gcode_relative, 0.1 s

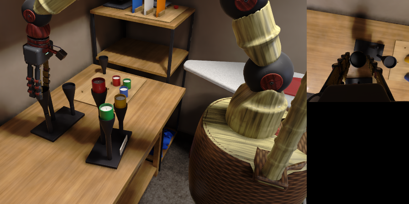R 756 107 225, 17 3 -99, 14 -99 0, 51. Base. Camera 141 703 728, 25 -78 -57, -94 -34 5

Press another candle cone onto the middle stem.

G91 G1 X-0.3 Y0.1 Z-1.5 A0.0 B0.0 C0.0 S40.4
